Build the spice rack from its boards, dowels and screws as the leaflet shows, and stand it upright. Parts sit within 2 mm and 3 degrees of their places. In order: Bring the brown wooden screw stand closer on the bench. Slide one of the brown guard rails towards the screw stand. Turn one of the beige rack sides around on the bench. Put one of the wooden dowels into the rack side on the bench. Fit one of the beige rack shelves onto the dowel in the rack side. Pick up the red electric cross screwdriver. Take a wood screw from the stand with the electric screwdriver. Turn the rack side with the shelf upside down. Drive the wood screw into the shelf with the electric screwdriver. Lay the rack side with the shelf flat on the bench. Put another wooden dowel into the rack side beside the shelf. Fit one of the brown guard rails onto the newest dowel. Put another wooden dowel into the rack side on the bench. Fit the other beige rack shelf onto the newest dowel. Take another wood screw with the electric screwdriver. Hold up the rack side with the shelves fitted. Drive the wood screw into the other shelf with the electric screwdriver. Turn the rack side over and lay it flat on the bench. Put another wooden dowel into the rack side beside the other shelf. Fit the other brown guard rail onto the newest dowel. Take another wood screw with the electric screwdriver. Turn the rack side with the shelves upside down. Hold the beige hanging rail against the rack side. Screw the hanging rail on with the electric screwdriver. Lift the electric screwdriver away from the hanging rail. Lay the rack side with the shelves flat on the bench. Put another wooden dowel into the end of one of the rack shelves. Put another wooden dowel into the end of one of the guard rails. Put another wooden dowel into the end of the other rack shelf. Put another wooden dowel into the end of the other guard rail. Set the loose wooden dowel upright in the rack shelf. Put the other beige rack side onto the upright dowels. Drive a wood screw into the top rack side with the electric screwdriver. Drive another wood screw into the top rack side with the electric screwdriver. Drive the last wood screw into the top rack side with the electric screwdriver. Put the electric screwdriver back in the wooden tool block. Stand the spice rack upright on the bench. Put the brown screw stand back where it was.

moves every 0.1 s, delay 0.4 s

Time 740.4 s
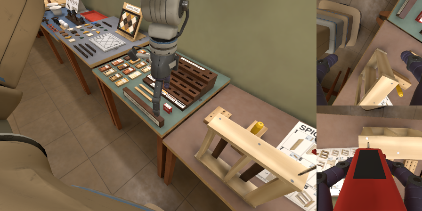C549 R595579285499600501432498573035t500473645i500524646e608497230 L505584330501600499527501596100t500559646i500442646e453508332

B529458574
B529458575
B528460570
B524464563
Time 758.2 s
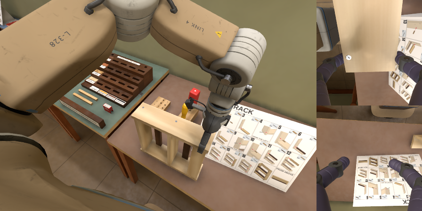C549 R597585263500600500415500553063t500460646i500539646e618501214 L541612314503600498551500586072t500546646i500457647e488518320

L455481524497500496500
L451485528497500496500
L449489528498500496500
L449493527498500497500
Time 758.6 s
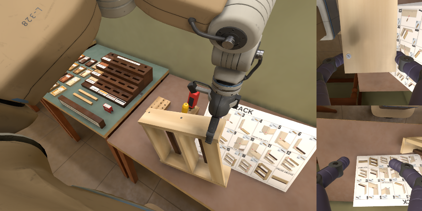C549 R597586263500600500415500553063t500460646i500539646e617501215 L539595315511599494551500586072t500546646i500457647e474510326

L450498527498500497500e448505508
L451502527498500497500e448508505
L451506526498500497500e452512502
L451510527498500497500e456515499
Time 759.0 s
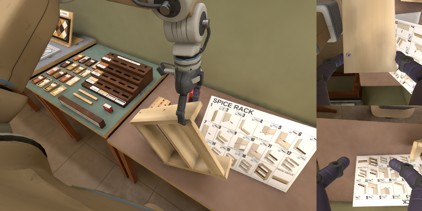C549 R597585263500600500415500552063t500460646i500539646e618501214 L520590326518598490551500586072t500546646i500457647e450510334

L452514526498500497500e460517497
L453517526498500497500e465518496
L454520525498500497500e470519496
L458522522498500498500e476517496
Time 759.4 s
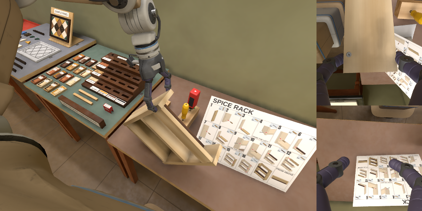C549 R597586263500600500415500552063t500460646i500539646e618501215 L500592339524596486551500586072t500546646i500457647e427515335

L464522519499500498500
L470521516499500498500
L474520513
L478518511500500499500
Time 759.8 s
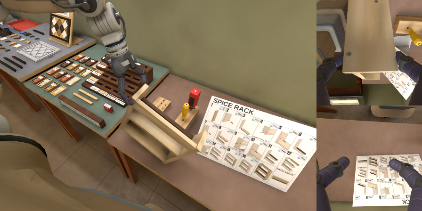C549 R598585263500600500415500553063t500460646i500539646e619501215 L480599350530594482551500586072t500546646i500457647e412523332

L482517509500501499500
L486514507500501499500e501512503
L489511505e501514503
L491509504500500500500
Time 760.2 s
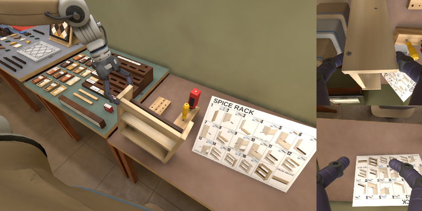C549 R598585263500600500415500553063t500460646i500539646e619501214 L467608358533592480551500586072t500546646i500457646e408529331

L493508503
L494507503500501499500
L494506502
L496505502500500500500
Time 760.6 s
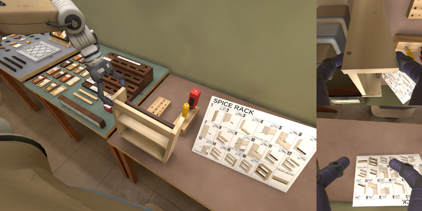C549 R598585263500600500415500553063t500460646i500539646e619501214 L460613362535591479551500586072t500546646i500457647e407533331

L499502500
hold
hold
L500497498500500500500
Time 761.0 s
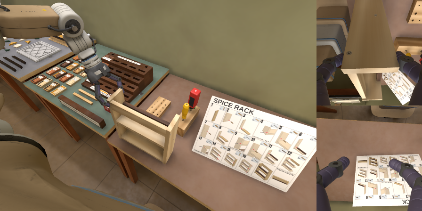C549 R598585263500600500415500553063t500460646i500539646e619501214 L457617364537591478551500586072t500546646i500457647e407535332

hold
hold
hold
L502498498t500461490i500555478
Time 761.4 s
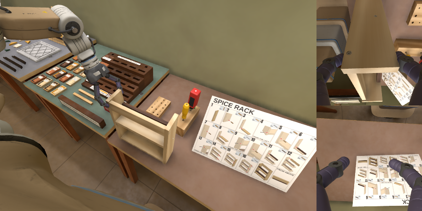C549 R598585263500600500415500553063t500460646i500539646e619501214 L456618364537590478550500586072t500546646i500457647e407535332

Lt500483498i500526496
Lt500501500i500499500
Lt500503500i500497500
Lt500504500i500496500
Lt500510500i500489500
Lt500510500i500489500
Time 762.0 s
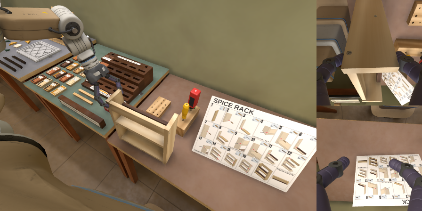C549 R598585263500600500415500552063t500460646i500539646e619501214 L456618364537590478550500586074t500547646i500456647e407535332

Lt500506500i500492500
Lt500501500i500498499
hold
Lt500499500
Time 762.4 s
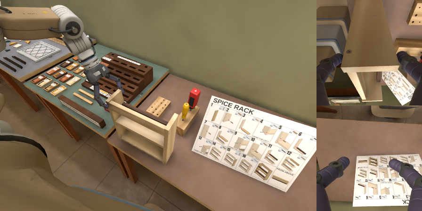C549 R598585263500600500415500553063t500460646i500539646e619501215 L456618364537590478551500586093t500556646i500446647e407535332

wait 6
L502498498501501500500
hold
hold
L498488500
L493477502
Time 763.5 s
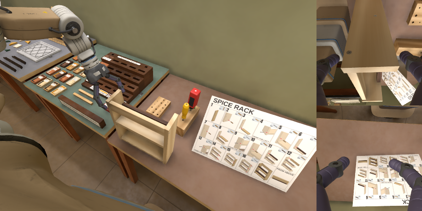C549 R598585263500600500415500553063t500460646i500539646e619501215 L456618364537590478551500586095t500556646i500445646e407535332

L487467500
L481462493
L478467480
L477476469e474498480
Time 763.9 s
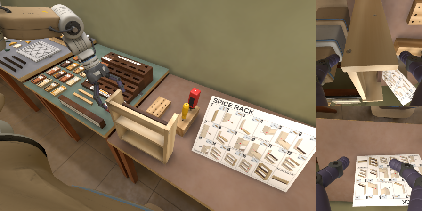C549 R598585263500600500415500553063t500460646i500539646e619501214 L456615365537591479551500586095t500556646i500445646e406533332

L481484469e477496480
L487489476e485495485
L494494486e495496494
hold
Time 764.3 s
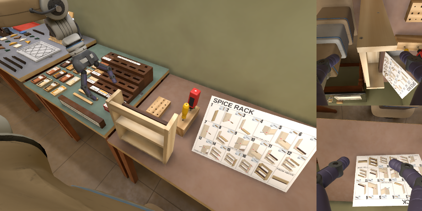C549 R598585263500600500415500553063t500460646i500539646e619501214 L447602360537591479551499586095t500556646i500444646e397530324

hold
hold
B501501499
B505506490
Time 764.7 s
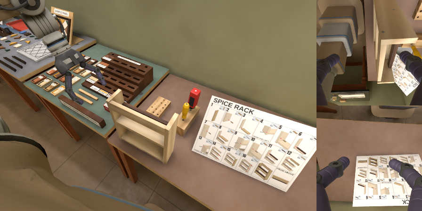C549 R598585263500600500415500553063t500460646i500539646e619501215 L443598353537591479551499586095t500556646i500444646e392530320

B514516473
B524527456
B532534444
B536538437
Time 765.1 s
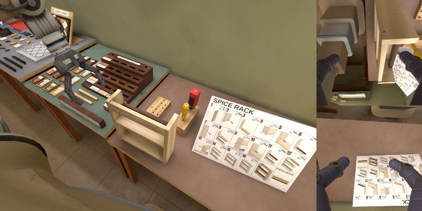C549 R598585263500600500415500553063t500460646i500539646e618501215 L442598353537591478551500586095t500556646i500444646e393530322

B534536440
L501497497500500500500 B528531449
B520522463
B510511481
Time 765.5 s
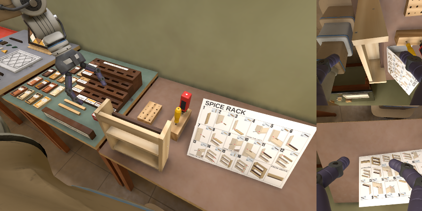C549 R598585264500600500415500553063t500460646i500539646e618501216 L443598353536591479551500586095t500556646i500444646e394529327

hold
hold
hold
hold
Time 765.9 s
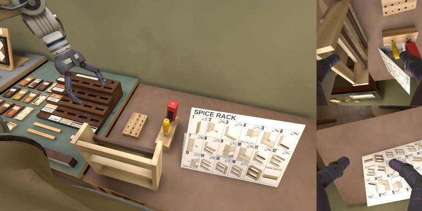C549 R598585262500600500415500552063t500460646i500539646e620501211 L443598351536591478551500586095t500556646i500444646e393530318

hold
hold
L500498497
hold
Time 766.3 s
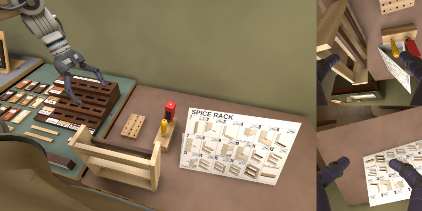C549 R598585263500600500415500553063t500460646i500539646e619501216 L443598353537591478551500586095t500556646i500444646e392529321

hold
L504507501503504501500t500503500i500497500
L507516504506509502500t500508500i500492500
L511525506510515504500
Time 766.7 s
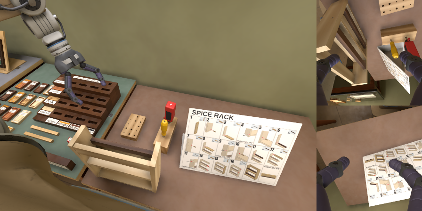C549 R598585263500600500415500553063t500460646i500539646e619501214 L443598353537590478551500586095t500556646i500444646e392530320

L514532508512518505500e513505513
L516536508514520505500i500497500e515511515
L516538509515521505500e515516515
L517539510516522505500e517517515
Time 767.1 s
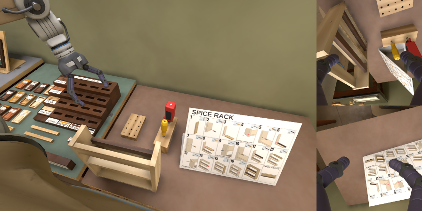C549 R598585263500600500415500553063t500460646i500539646e619501215 L445603354533592480559496581104t500561646i500440646e395529323

L517540510515522505500e518516515
L517539510516522505500
L517540510516522505500
L516541510516522505500e522521513
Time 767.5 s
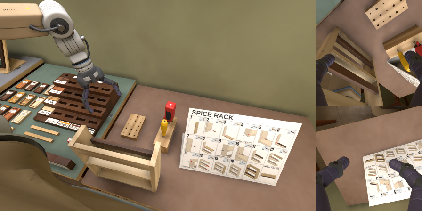C549 R598585263500600500415500553063t500460646i500539646e619501215 L451620359520597491581488557112t500564646i500436646e402535329

L516540510516522505500
L515539509516522505500
L515538510515522505500e522526507
L514537510515520505500e519529504
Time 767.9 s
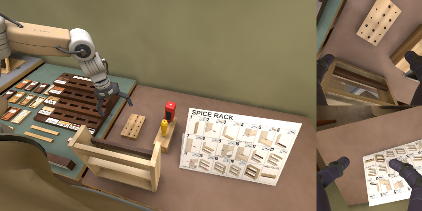C549 R598585263500600500415500553063t500460646i500539646e619501215 L458639364512599507596487524112t500564646i500436646e411542335

L513535509514519505500
L510526506511515503500
L507517504508511502500e507519498
L504508502e503513498
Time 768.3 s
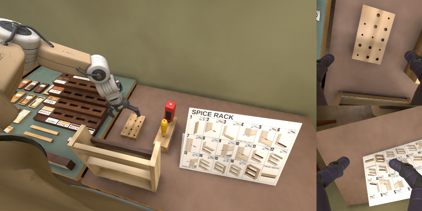C549 R598585263500600500415500553063t500460646i500539646e619501215 L464656369510597524599493490112t500564646i500436646e420553338

L501501500502501500500
hold
hold
hold
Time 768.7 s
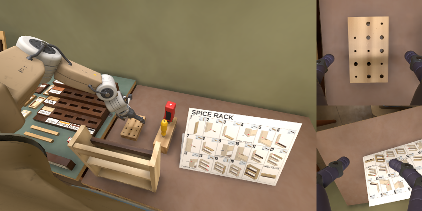C549 R598585263500600500415500553063t500460646i500539646e618501215 L468667372511593535596500471112t500564646i500436646e423560337

hold
L499499500
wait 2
L500498499
hold
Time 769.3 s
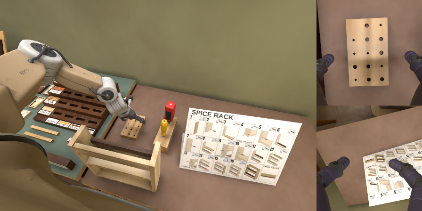C549 R598585263500600500415500553063t500460646i500539646e619501215 L469667372511593536596500470112t500564646i500436646e423560337

hold
L499510500
L499522500
L499526500
L499524499
L499520499
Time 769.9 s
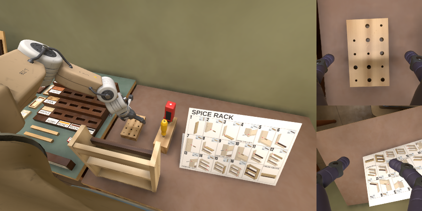C549 R598585263500600500415500553063t500460646i500539646e619501215 L468669373511593536596500471112t500564646i500436646e424561337

L500516499
L500507499501501500500
hold
L500499498500500500500
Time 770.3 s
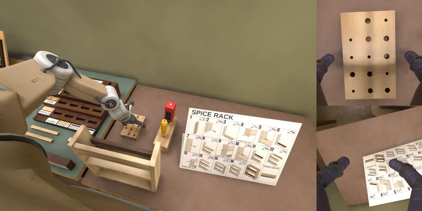C549 R598585263500600500415500553063t500460646i500539646e618501215 L468680373511593535596500471112t500564646i500436646e429569336

hold
hold
L500498499t500493500i500506500
hold
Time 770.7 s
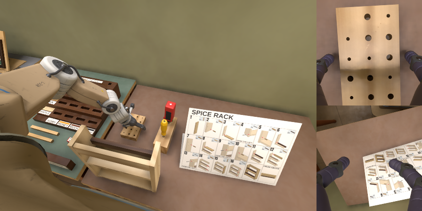C549 R598585263500600500415500553063t500460646i500539646e619501215 L468682373511593536595500470112t500564646i500436646e430571336

Li500506500
Li500506500
Li500506500
Lt500499500i500506500
Lt500498500i500507500
Lt500497500i500507500
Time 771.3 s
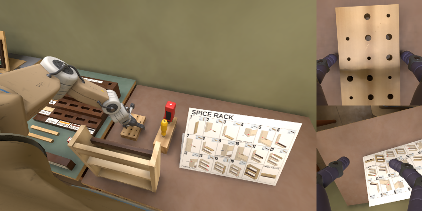C549 R598585263500600500415500553063t500460646i500539646e618501215 L468682373511593536595500470100t500558646i500441646e430571336

Lt500496500i500506500
Lt500496500i500501500
Lt500498501i500499501
Lt500484500i500526498
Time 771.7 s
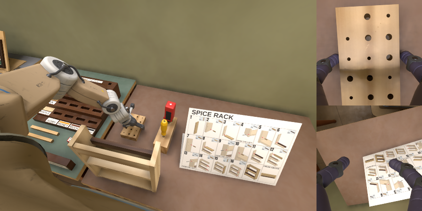C549 R598585263500600500415500553063t500460646i500539646e618501215 L468682373511593536595500470092t500556646i500448646e430571336

Lt500468497i500550488
Lt500454490i500565475
hold
Lt500452488i500564473
hold
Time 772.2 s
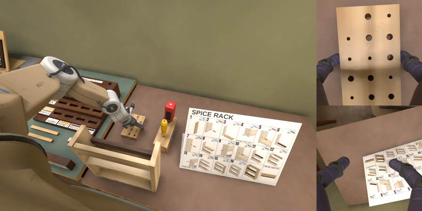C549 R598585263500600500415500553063t500460646i500539646e618501215 L468682373511593536595500470085t500552646i500451647e430571336

hold
L500492499
L500485499
L500478499
L499474499
L500477499
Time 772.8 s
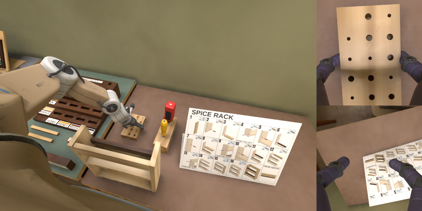C549 R598585263500600500415500553063t500460646i500539646e618501215 L468682373511593536595500470082t500551646i500452646e429570336

L500483499
L500491499
hold
hold
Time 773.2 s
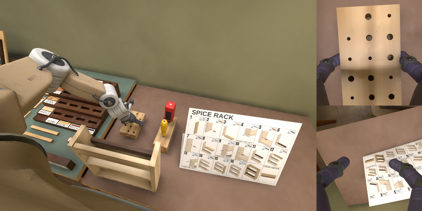C549 R598585263500600500415500553063t500460646i500539646e619501214 L468673373511593536595500470082t500551646i500452646e425564337

hold
L500497498
L500496498
L500495500
L499492502500499500500
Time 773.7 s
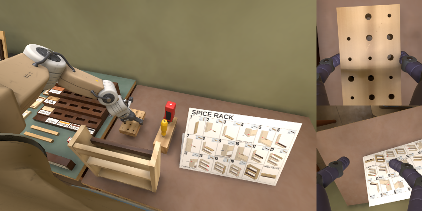C549 R598585263500600500415500553063t500460646i500539646e619501214 L468671373511593536595500470082t500551646i500452646e425563337

L498487503500498500500
L498480505499497500500
L497473509499496499500
L496467511498495499500
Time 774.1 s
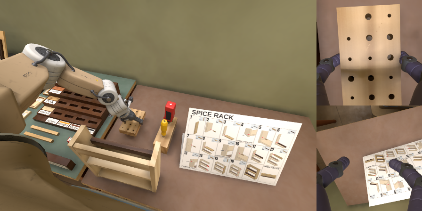C549 R598585263500600500415500553063t500460646i500539646e619501214 L468670374511593536596500470082t500551646i500452646e424562337

L495461513498495500500
L495457515498494500500
L494454517497493500500
L495452517497493500500
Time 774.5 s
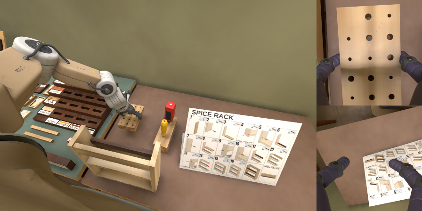C549 R598585263500600500415500553063t500460646i500539646e619501214 L466660378510593534597498476082t500551646i500452646e421556337

L494452517498493500500
L494452517498493500500
L494453517497493499500
L494454517497493500500
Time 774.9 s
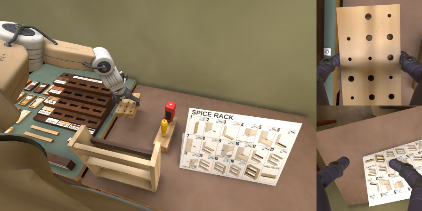C549 R598585263500600500415500553063t500460646i500539646e619501214 L464642385507595532599497485082t500551646i500452646e419547338

L493454518498493500500e514478503
L490458517498493500500e514479502
L486464517498492500500e515484502
L483472517499492500500e514489502
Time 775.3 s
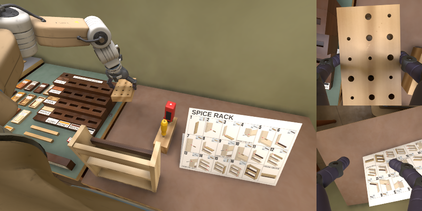C549 R598585263500600500415500553063t500460646i500539646e619501214 L461622393505596528600496496082t500551646i500452646e420538338

L482481515500493500500
L483489511500495500500
L486493508500496500500
L490496505501497501500
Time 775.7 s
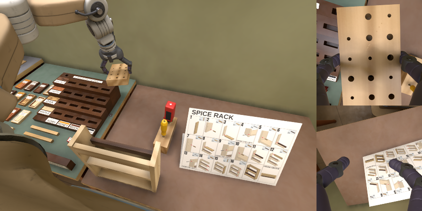C549 R597585263500600500415500553063t500460646i500539646e618501214 L455608401503597526600495507082t500551646i500452646e424531338

L494498502
hold
hold
hold
